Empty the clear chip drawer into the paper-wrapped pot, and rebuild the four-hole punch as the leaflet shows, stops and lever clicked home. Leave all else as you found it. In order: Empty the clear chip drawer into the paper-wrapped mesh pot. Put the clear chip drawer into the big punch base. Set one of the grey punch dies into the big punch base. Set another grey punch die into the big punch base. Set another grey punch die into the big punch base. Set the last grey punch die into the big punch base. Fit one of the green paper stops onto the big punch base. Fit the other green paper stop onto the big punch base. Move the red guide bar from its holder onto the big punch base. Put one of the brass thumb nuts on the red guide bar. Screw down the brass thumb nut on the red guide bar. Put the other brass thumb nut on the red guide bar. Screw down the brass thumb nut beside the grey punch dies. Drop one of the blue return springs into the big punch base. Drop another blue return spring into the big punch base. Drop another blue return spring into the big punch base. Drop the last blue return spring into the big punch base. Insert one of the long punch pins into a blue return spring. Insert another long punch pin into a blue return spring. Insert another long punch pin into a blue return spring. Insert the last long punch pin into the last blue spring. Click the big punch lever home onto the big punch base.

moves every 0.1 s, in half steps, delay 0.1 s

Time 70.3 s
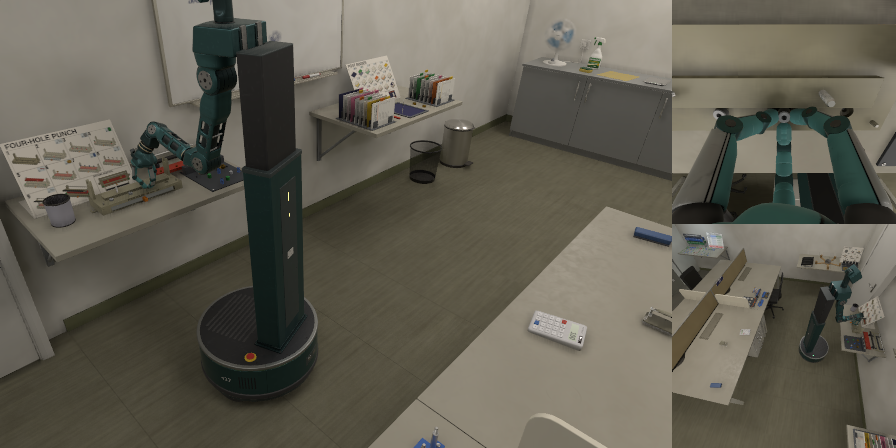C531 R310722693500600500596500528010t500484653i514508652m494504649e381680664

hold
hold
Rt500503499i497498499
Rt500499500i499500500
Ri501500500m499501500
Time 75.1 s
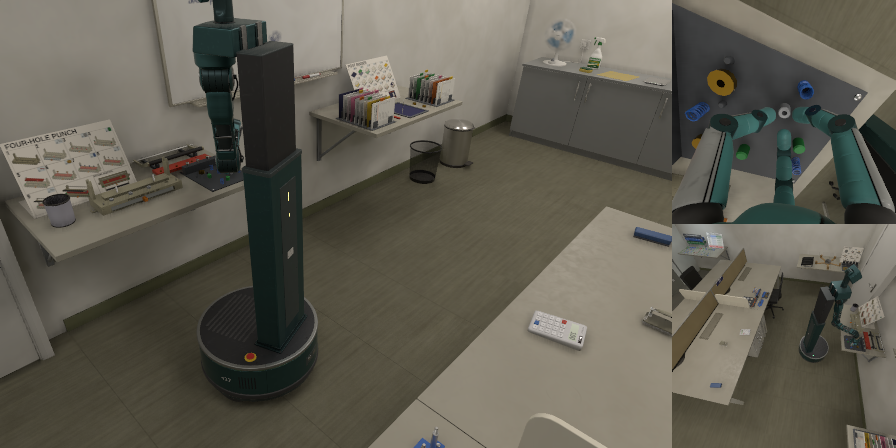C531 R383729747500600500562500422024t500480652i518510652m483510652e401682668

hold
Rt500503500i498499500m502499500
Rt500505500i496497500m504498500
Rt500505500
Rt500505500i495497500m504498500
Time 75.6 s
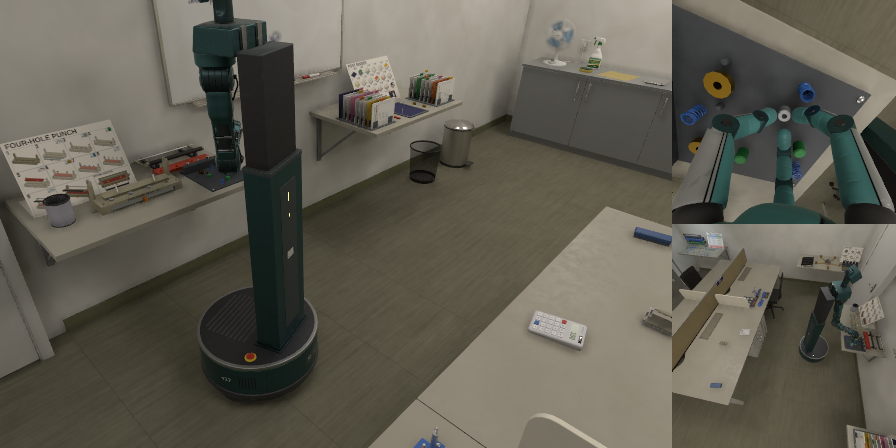C531 R383729747500600501562501422019t500483653i516509653m485509652e401682668

Rt500502499i497498498m501499499
Rt500504498i494496497m504498498
Ri494497496
Rt500506498i493496497m504498499
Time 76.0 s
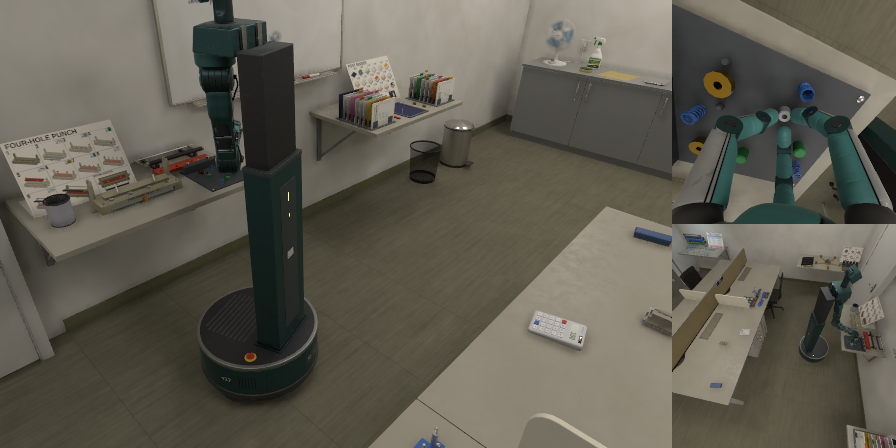C531 R383729747500600501562501422015t500484653i515509653m488507651e401682668

R499498498m503498499
R495482496500498500500
R486466490500492500500
R464462478500478500500
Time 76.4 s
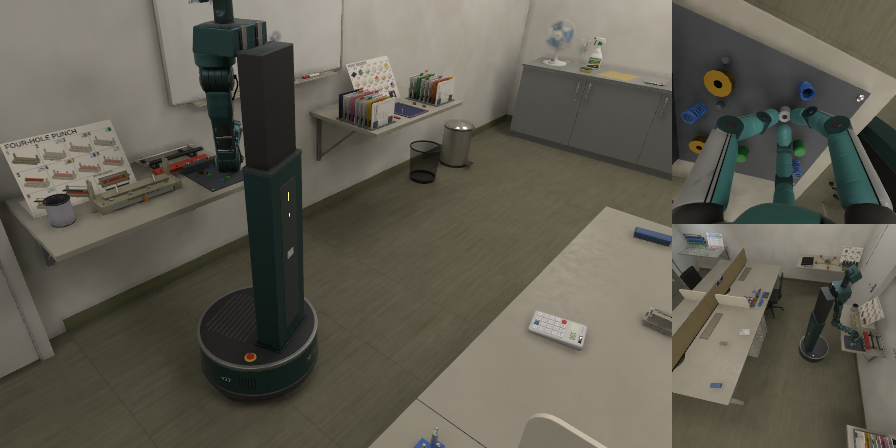C531 R382727747500600501563501422012t500484653i515509653m492505650e401682668

R443470463499466498500
R430478454499460498500
R428484451498460501500
R428488451498460501500
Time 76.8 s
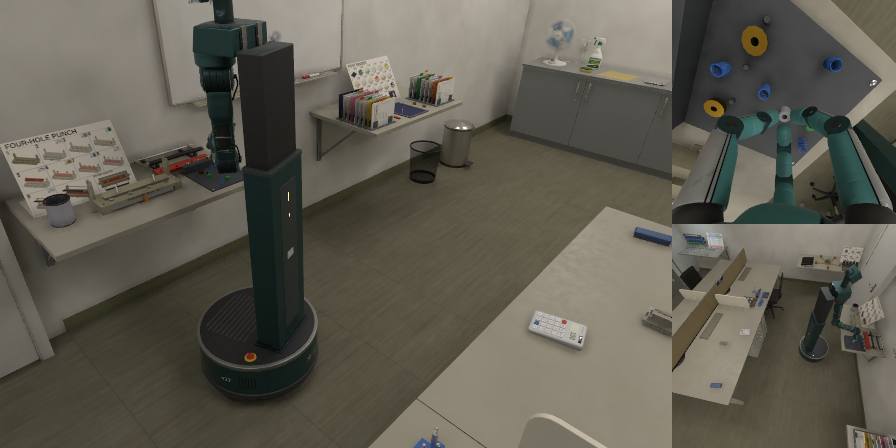C531 R371721739501600501579500439011t500484653i515509653m492505650e399682666

R429488453498460501500
R429488453498458501500
R429488453498458501500
R429488453500460500500
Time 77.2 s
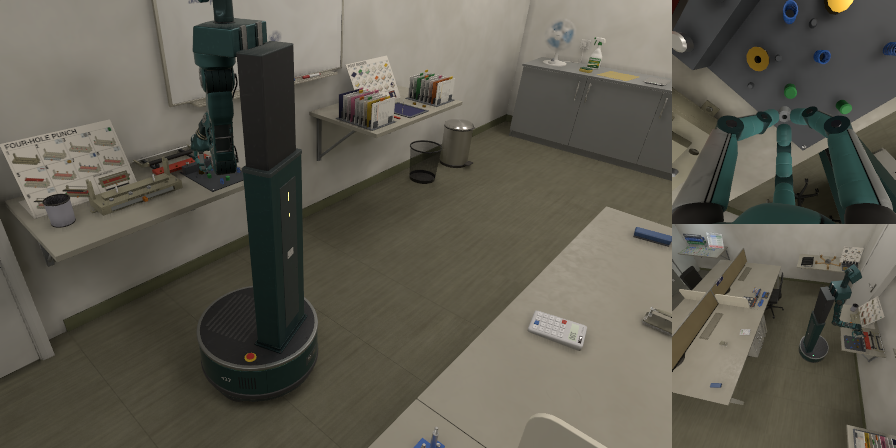C531 R356719729500600500594500465011t500484653i515509653m492505650e397682665

R430488454500460500500
R430488454499460503500
R430488454499460503500
R427488452498460501500
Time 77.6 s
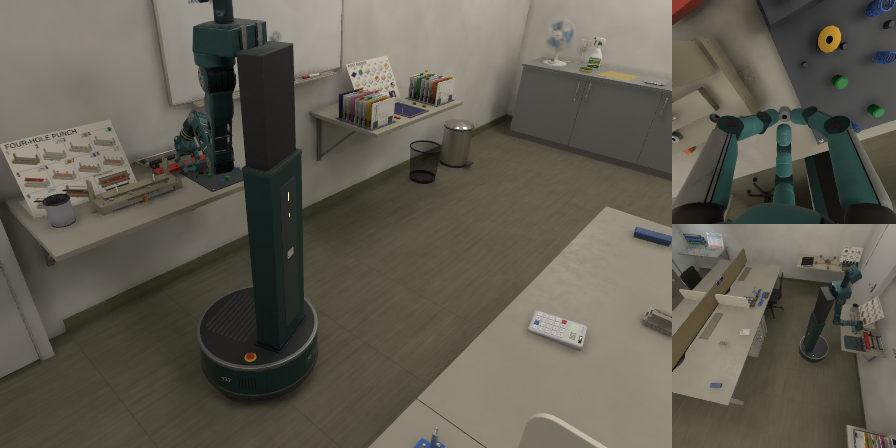C531 R340716719500600501600500496011t500484653i515509653m492505650e392682666

R426490450500460500500
R432496456500460500500
R444508460498462501500
R463522476498476501500
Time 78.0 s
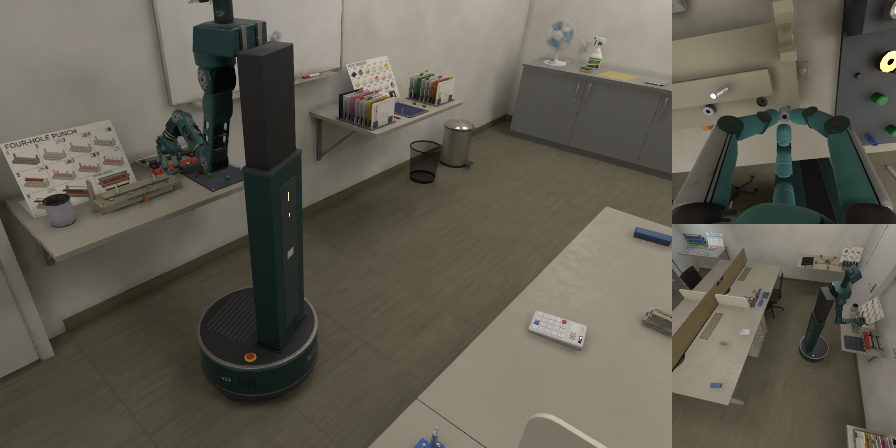C531 R327715710500600501598499521011t500484653i515509653m492505650e386680668

R484532489
R496524498
R499512498
hold
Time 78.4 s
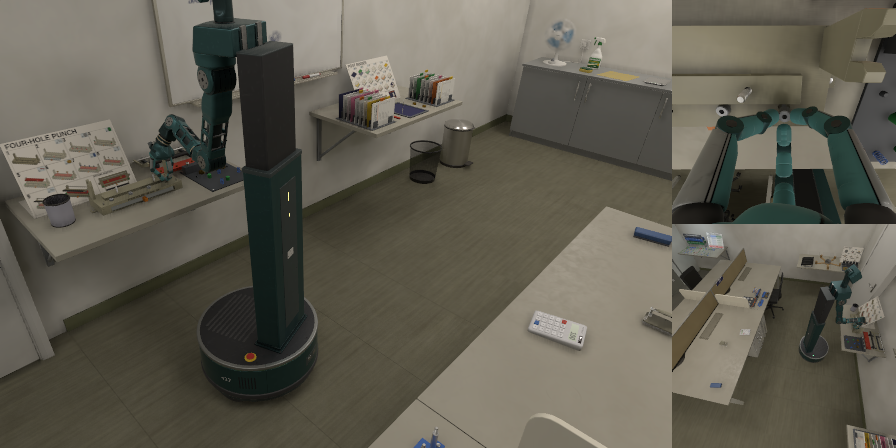C531 R324720708500600500596500528011t500484653i515509653m492505650e386680668

hold
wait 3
R502502499
R500504500
R500506500
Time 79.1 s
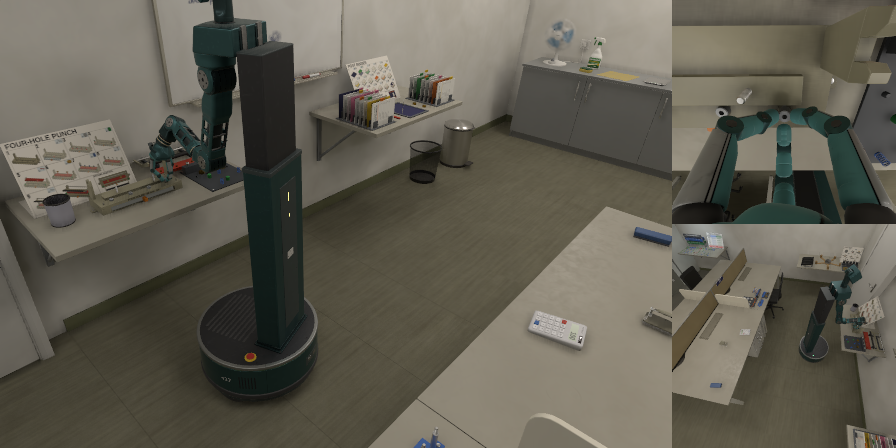C531 R324721708500600500596500528011t500484653i515509653m492505650e386680667

R500506500
R500506500
R500508500
hold
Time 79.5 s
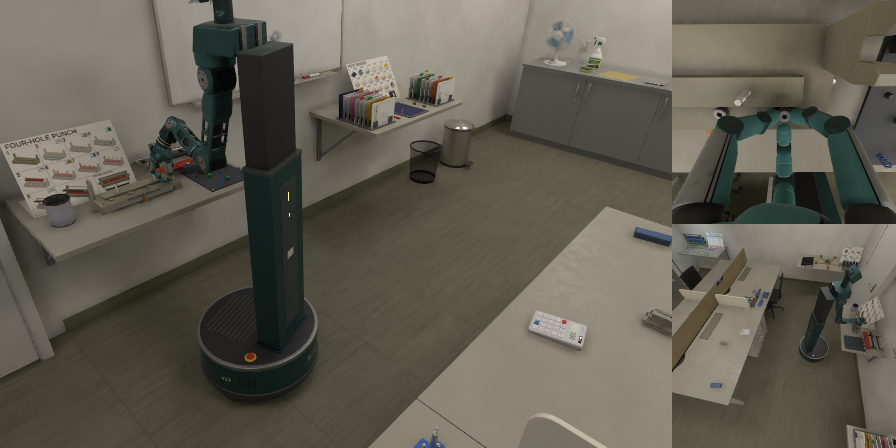C531 R324722708500600500596500528011t500484653i515509653m492505650e386680667

hold
hold
Rt500503499i497498499
Rt500500501i499500500
Rt500499500i501500500m499501500
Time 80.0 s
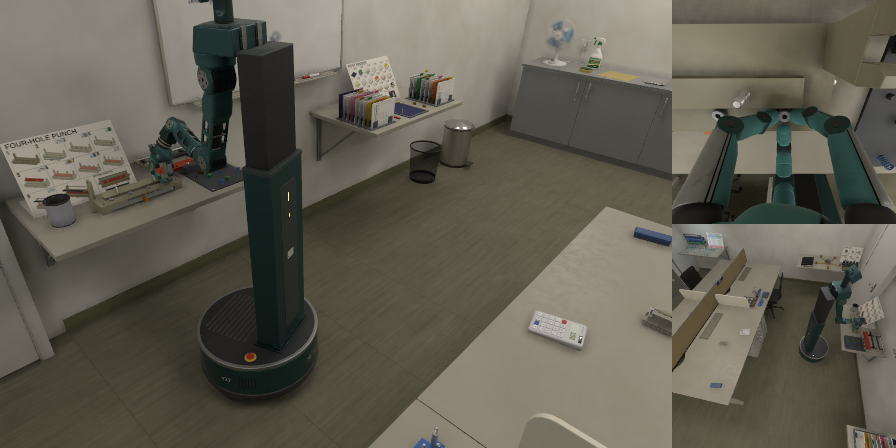C531 R324722708500600500596500528012t500484653i515509653m492505650e386680667

Rt500498500i501501500m498501500
Rt500497499i502501499m497502500
Rt500497499i503501499m497502500
Rt500496500i503502500
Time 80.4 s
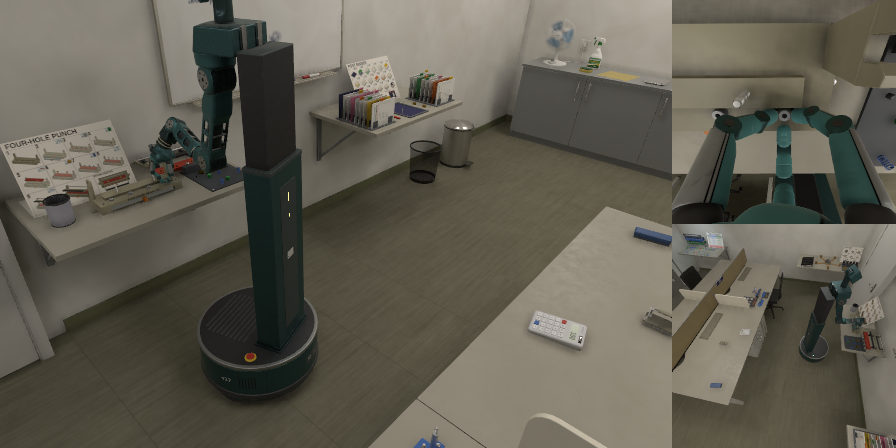C531 R324722708500600500596500528018t500481653i518510652m489506650e386680667

Rt500498500i501501500m496502501
R501488502m495503502
R505468504m496502502
R522456519500506500500
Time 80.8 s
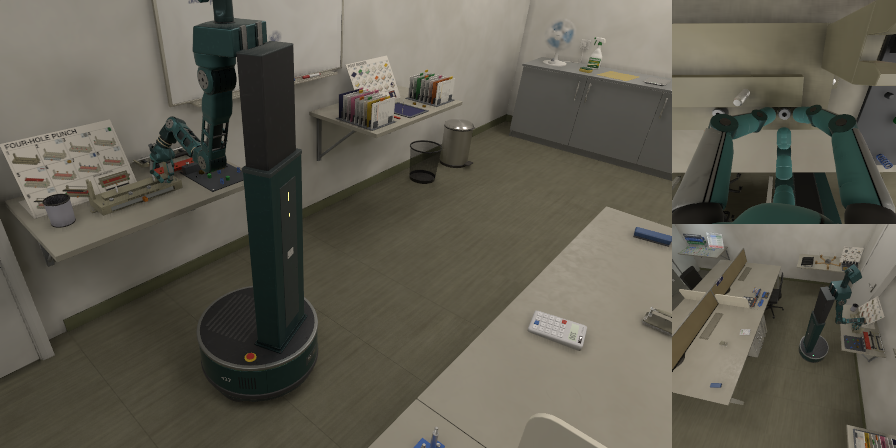C531 R324720708500600500596500528023t500479653i519511653m485509651e386680668

R549462540500518500500i499499500m498501501
R573476558500526500500
R584494568500526500500
R587508570500526500500
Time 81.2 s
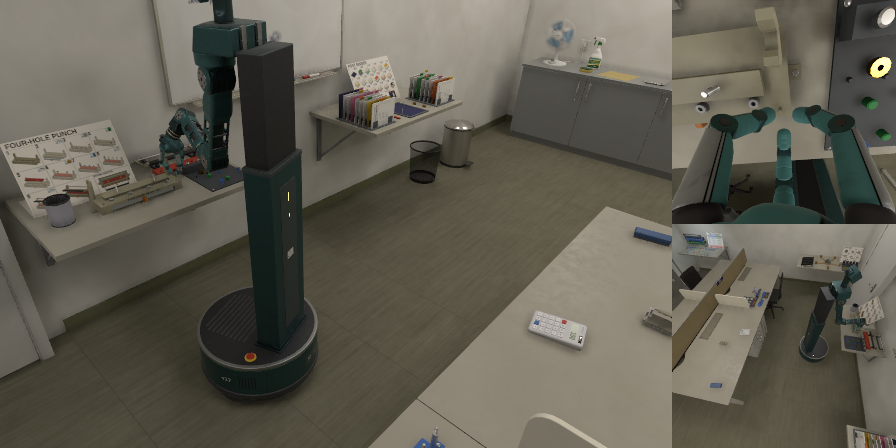C531 R337714718499600500599501513023t500479653i518510653m483510652e390680670

R590514573499528498500
R588516572501528497500t500503499i497498499m502499499
R587516573502526499500t500505498i494497497m505497498
R572520556502522499500t500502499i498499499m501499499
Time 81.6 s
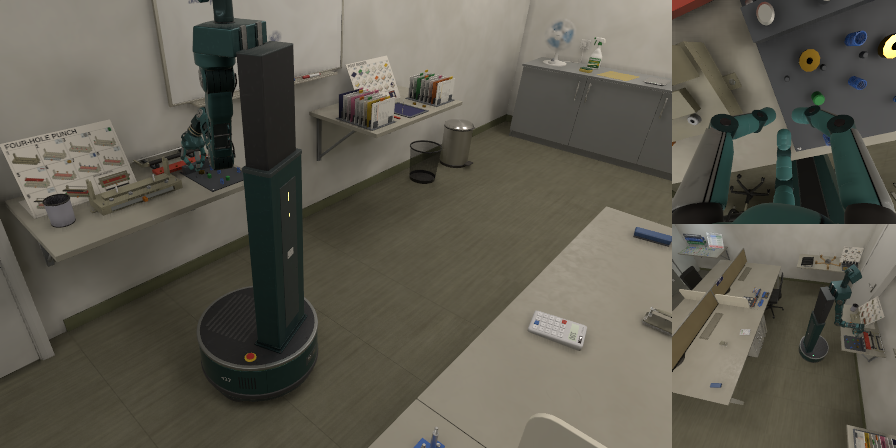C531 R355717733499600500600501494019t500482652i515509652m485509651e395680673

R544528536502514499500t500499501i501501501m499501501
R520528516501508497500
R505516504t500499501
R500504500
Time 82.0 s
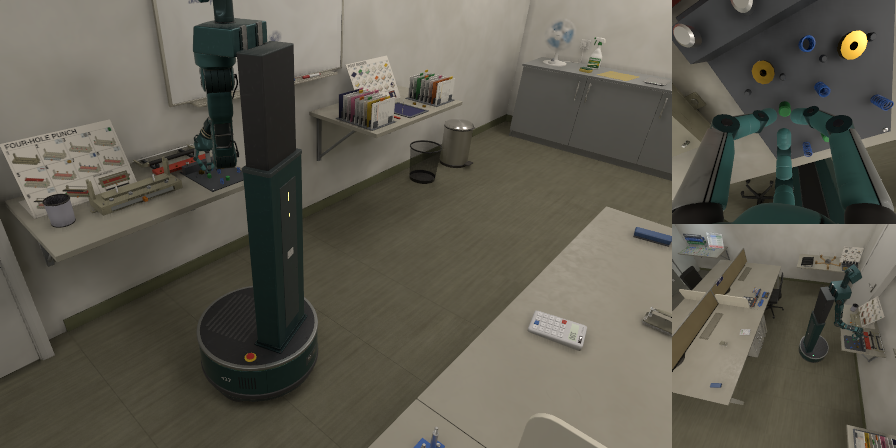C531 R361722738500600500599500487021t500481653i516509652m484509652e397680674

hold
R500500500
hold
hold
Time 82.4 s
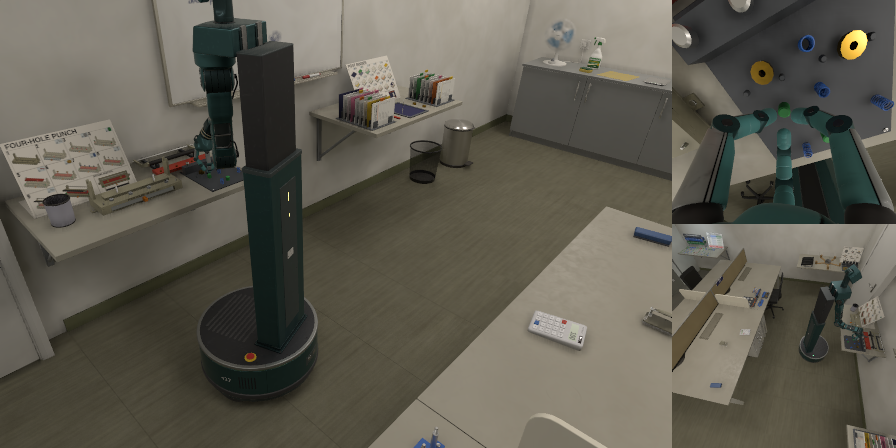C531 R361722738500600500599500487021t500481653i516509653m484509652e397680674

hold
R500514500
R500528500
R502536499
R500530500
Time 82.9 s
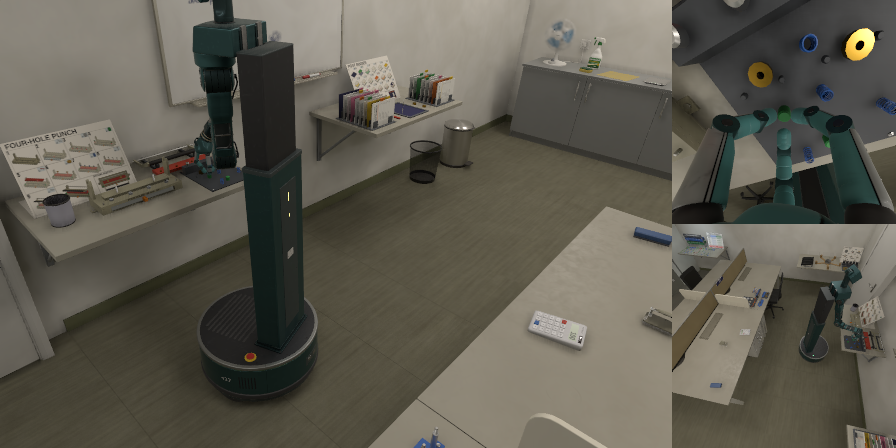C531 R362728738500600500599500487021t500481653i516509653m484509652e397680673

R500520500
hold
hold
Rt500503500i497499500m502499500
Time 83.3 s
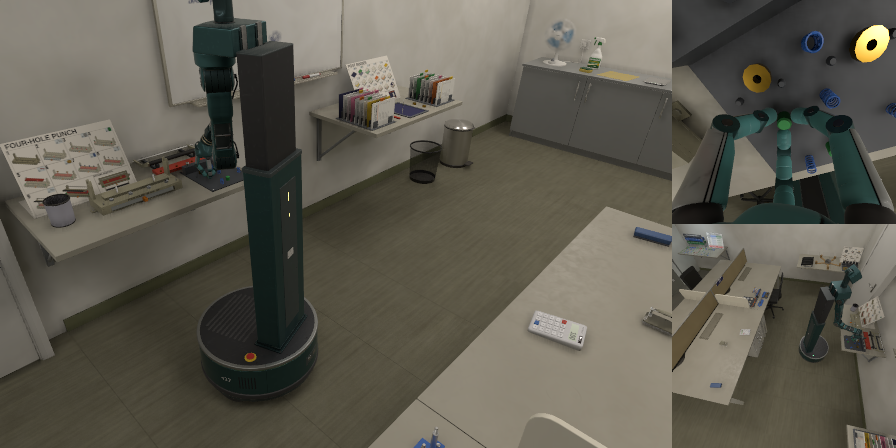C531 R361729738500600500599500487021t500481653i516509653m484509652e397681673

Rt500505500i496497500m504498500
Rt500505500
Rt500505500i495497500m504498500
Rt500503498i496497498m504498498
Rt500508495i489494493m510494494
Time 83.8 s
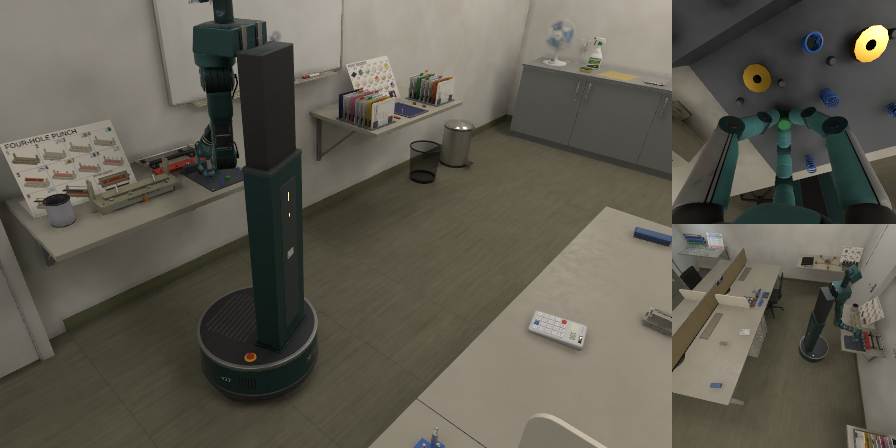C531 R361729738500600500599500487015t500485653i514508654m486508653e397681673

Rt500513493i484491489m516491490
Rt500513493i484491489m516491490
R500496500i484491491
R498478497i485491491
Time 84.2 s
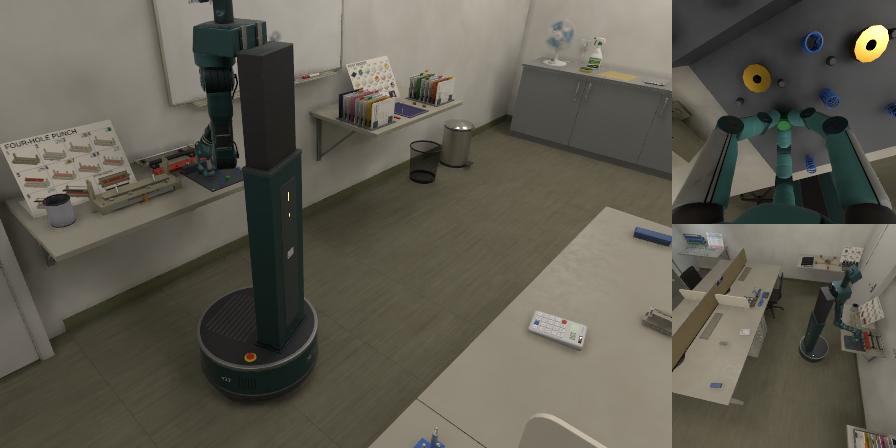C531 R361729738500600500599500487012t500486652i512507652m487507652e397681673

R492460488
R474454462501494502500
R456458435500486500500
R443470418500484500500
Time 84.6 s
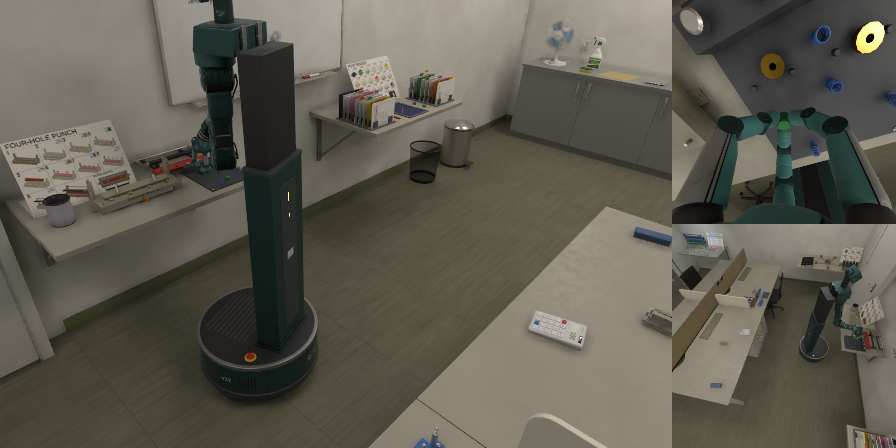C531 R357721731500600501600500491012t500486652i512507652m487507652e396681670

R437482412500484500500
R433492410498484501500
R429494410498484501500
R425494415498484501500
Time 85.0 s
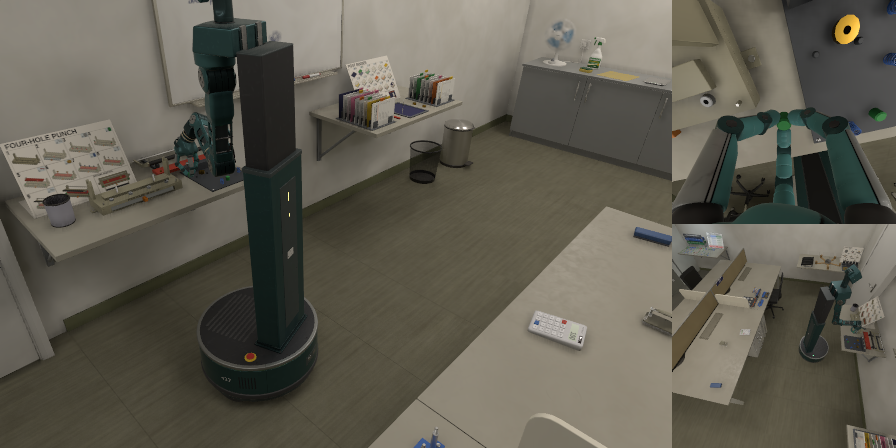C531 R343718713500600501600500503012t500486652i512507652m487507652e396683662

R419494419498482501500
R414494422498482501500
R411494424498482501500
R410494427500482500500
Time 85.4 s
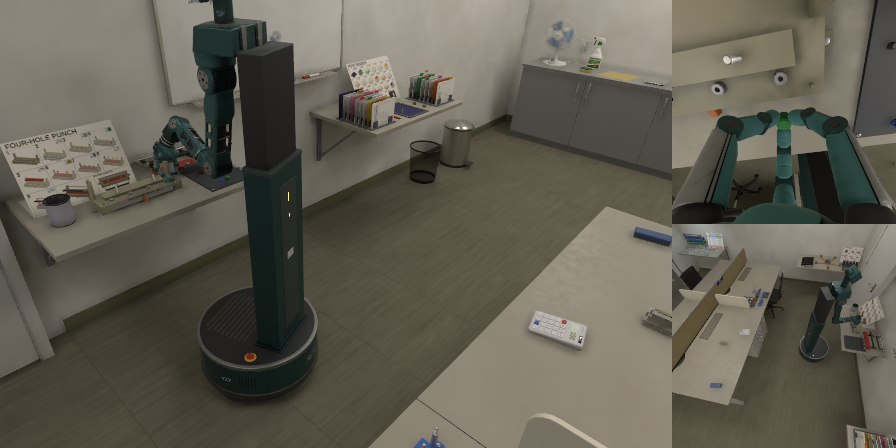C531 R324717695500600500599500517012t500486652i512507652m487507652e391682660

R410492427500482500500
R410492427498484501500
R410494427498484501500
R412494428499484503500
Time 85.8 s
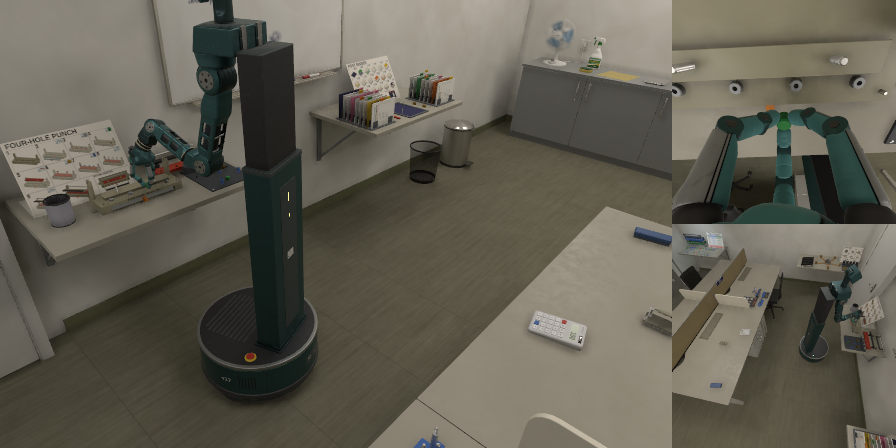C531 R305715680501600500596499528012t500486652i512507652m487507652e381680660

R412494428499482503500
R410492427498482501500
R412492426498482501500
R414494429498484501500
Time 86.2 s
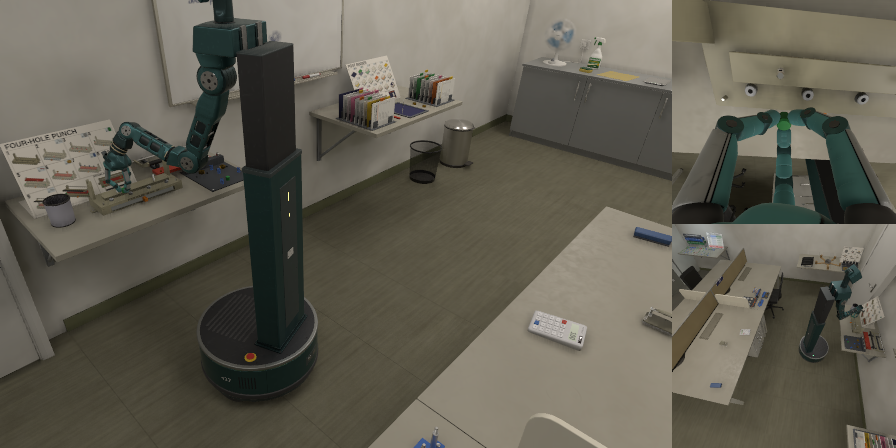C531 R289714666501600500592499539012t500486652i512507652m487507652e367675659

R421498436499486503500
R445510455501490502500
R473522477
R491520494498498501500
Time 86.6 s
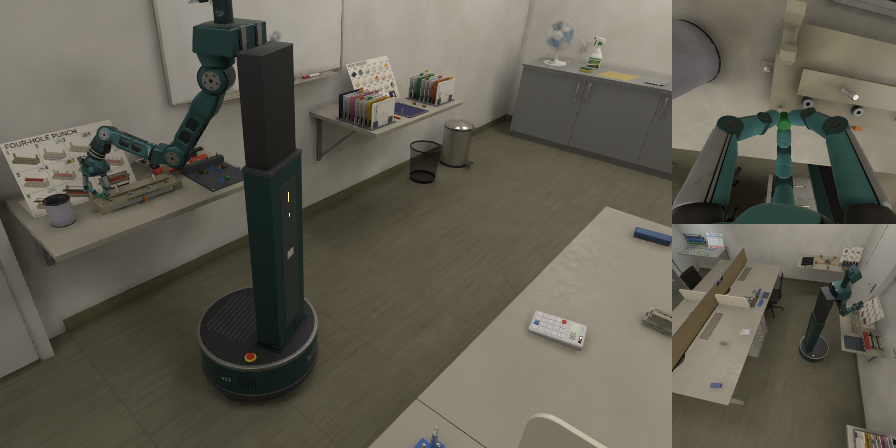C531 R278716656500600501589499545012t500486652i512507652m487507652e358670656

R497508499
hold
hold
hold
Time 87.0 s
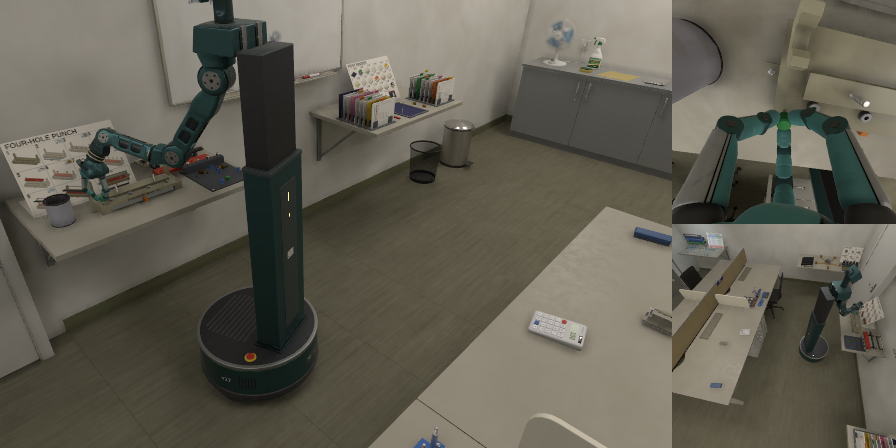C531 R277717656500600500589500546012t500486652i512507652m487507652e357670656

hold
hold
R500504500
R500508500
R502512499
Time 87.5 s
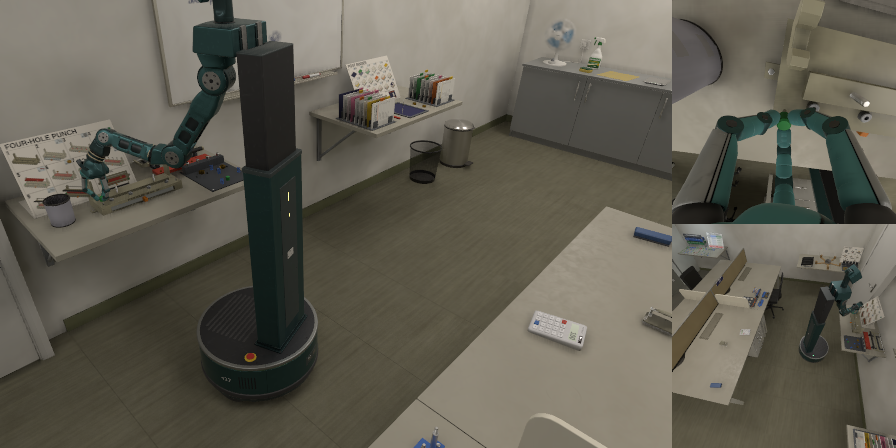C531 R277718656500600500589500546012t500486652i512507652m487507652e358670656

R502512499
R500512500
R498512501
R500512500
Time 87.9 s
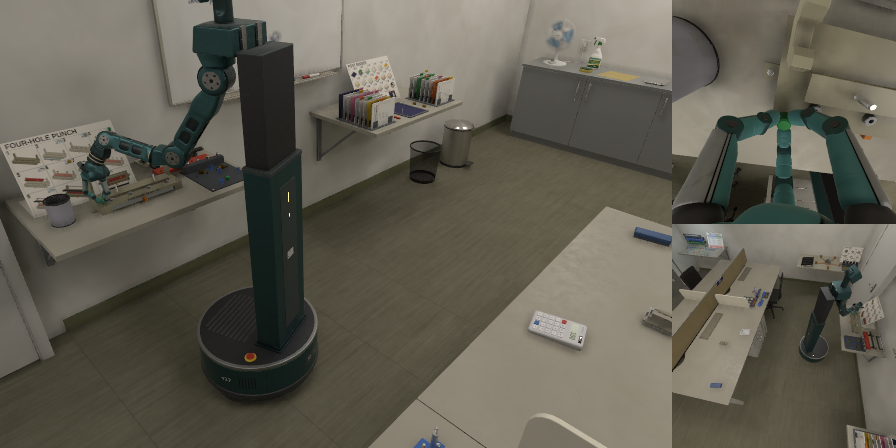C531 R277720656500600500589500546012t500486652i512507652m487507652e358671656

R500512500
R500512500
R500512500
R500514500
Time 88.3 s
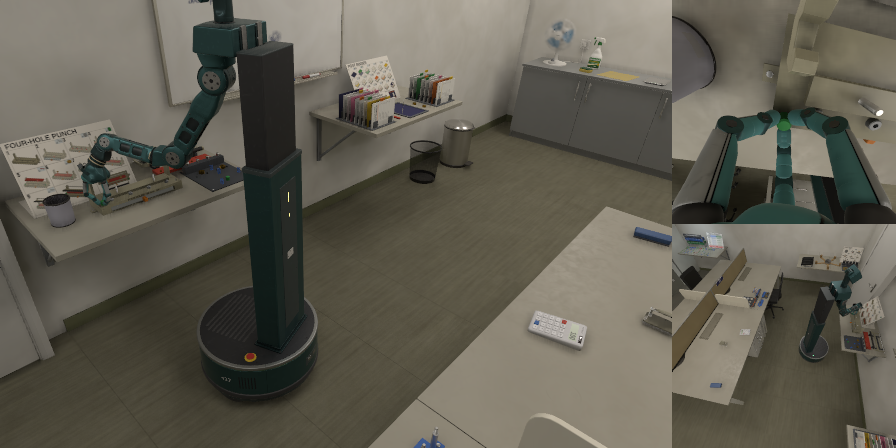C531 R277722656500600500589501546012t500486652i512507652m487507652e358671656

hold
R500500500
hold
hold
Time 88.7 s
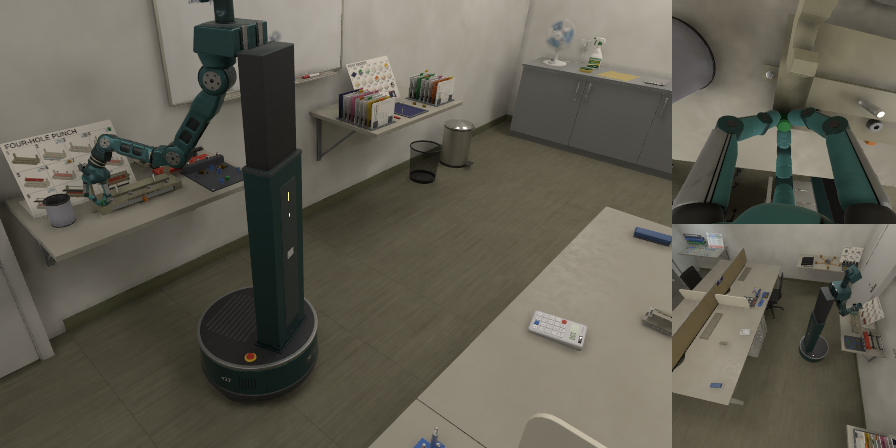C531 R277722656500600500589500546012t500486652i512507652m487507652e358671656

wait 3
Rt500506497i492495496m508495496
Rt500499500i499500500m501500500
Ri501500500m499500500
Rt500499500i501501500m499501500
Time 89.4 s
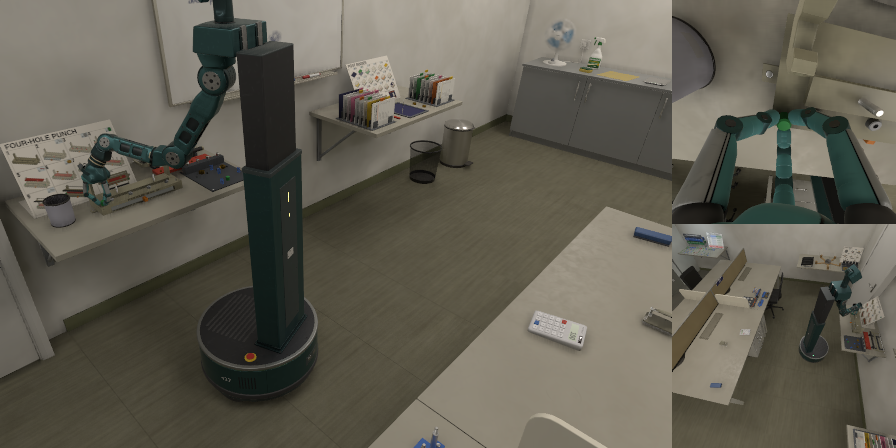C531 R277722656500600500589500546016t500484652i514508652m486508652e358671656

Rt500498500i501501500m498501500
Rt500498500i502501500m498501500
Rt500498500
hold
Rt500499500i501501500
Rt500498500m499501500
R503488501i501501500
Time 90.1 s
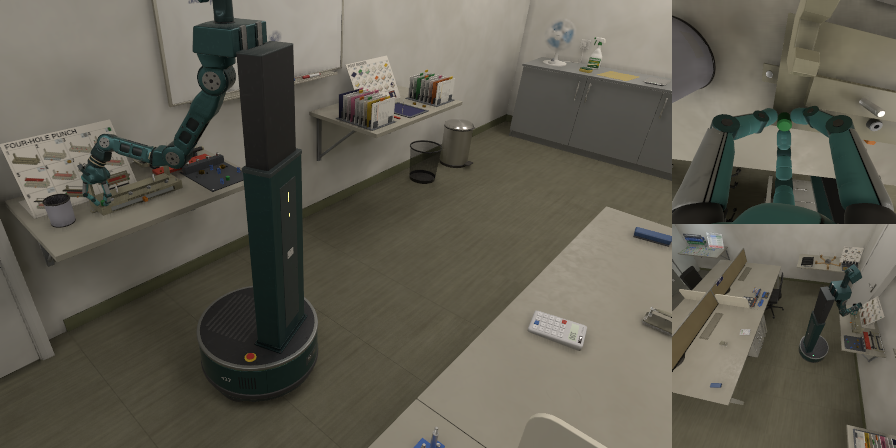C531 R277722656500600500589500546021t500481652i516509652m484509652e358671656

R505466504
R523456518500504500500
R553466538500512500500
R578484555500518500500
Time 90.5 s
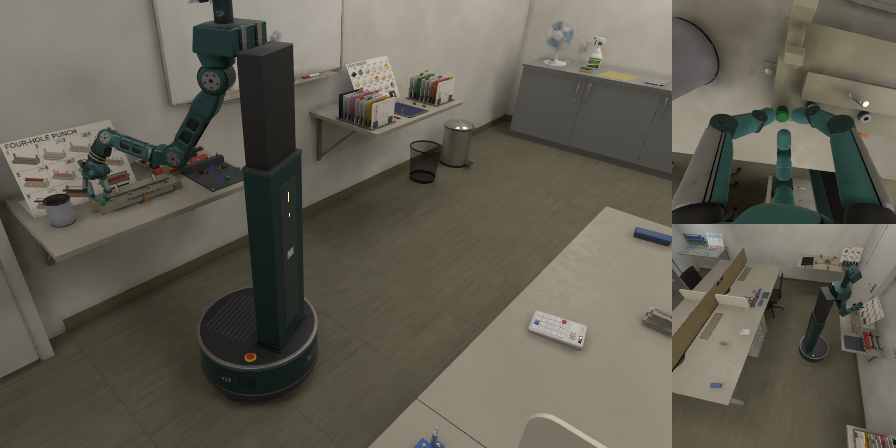C531 R280716659500600500590500544023t500480652i517510652m483510652e362673657

R589496564502520499500
R592502567502520499500
R592504567499520498500
R592504567499520498500t500501500i498499500m501499500
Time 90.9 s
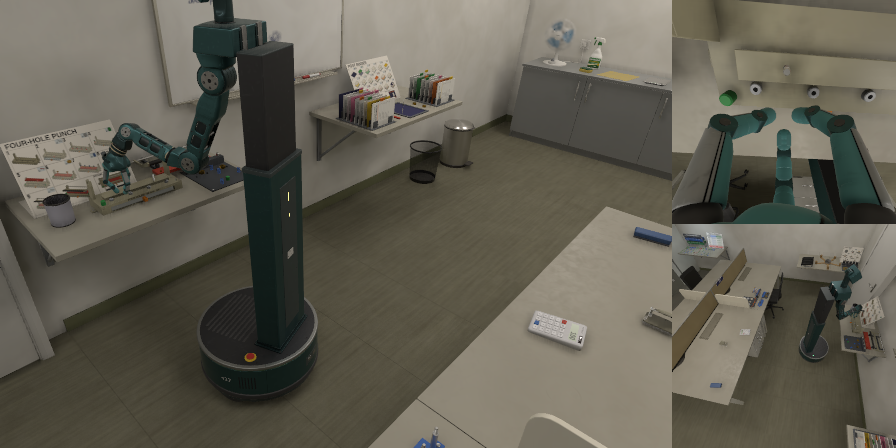C531 R298715672499600500595501531023t500480652i517510652m483510652e377679659

R592504567501520497500t500505498i493496497m507496497
R594504568502522499500t500501499i498499499m502499499
R594504568502522499500t500505498i493496497m507496497
R595506567502520499500t500498502i503502502m497502502
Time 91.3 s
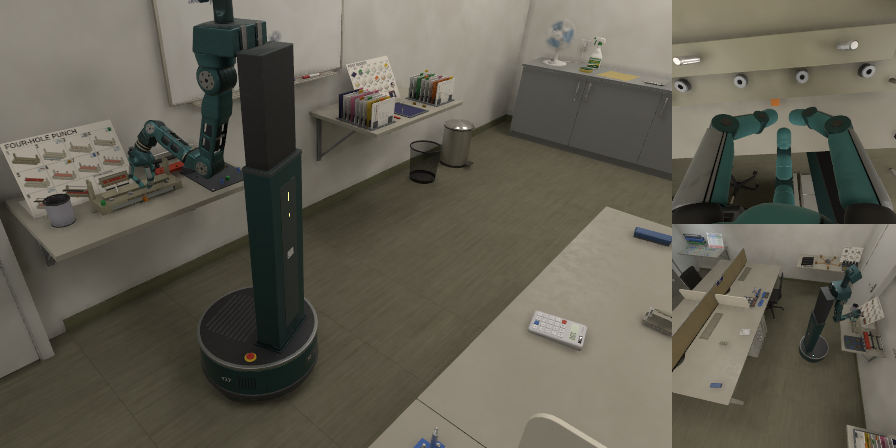C531 R317716686499600500599501516015t500483651i513508651m487508651e390683658

R592506567501520497500
R592504567499520498500
R594504568499522498500
R594504568502522499500
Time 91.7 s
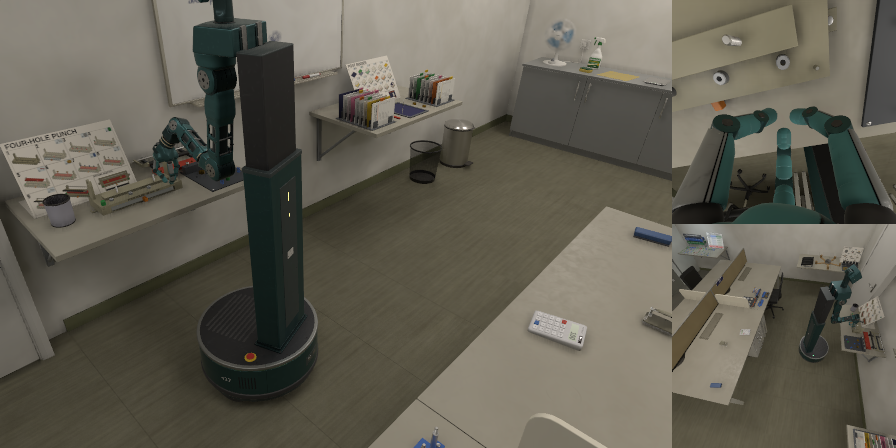C531 R337716699499600499600501502020t500481653i515509653m484509652e398684656

R594504568502520499500
R594504568502520499500
R594504568501520497500
R594504568501522497500
